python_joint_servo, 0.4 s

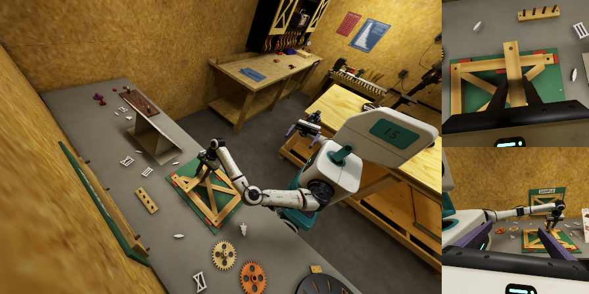R joints 55 41 -21 139 -70 57 10, 270 14 387, -4 99 -16, 98 0 -21, 128. L joints 79 43 -65 64 -127 108 102, 571 467 104, -1 37 -93, 100 0 0, 39. Torso joints 382. Base. Camera 302 851 930, 31 -60 -74, -74 -64 21
right.servo_j([0.960, 0.712, -0.372, 2.425, -1.224, 0.996, 0.173])
right.gripper.move(0.128)
left.servo_j([1.376, 0.756, -1.135, 1.118, -2.215, 1.877, 1.779])
left.gripper.move(0.039)
torso.move(0.382)
base.move(0.000, 0.000, 0.000)

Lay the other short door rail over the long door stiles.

right.servo_j([0.965, 0.712, -0.374, 2.431, -1.227, 0.993, 0.182])
left.servo_j([1.375, 0.765, -1.132, 1.132, -2.211, 1.881, 1.783])
left.gripper.move(0.029)
base.move(0.090, -0.001, -0.032)
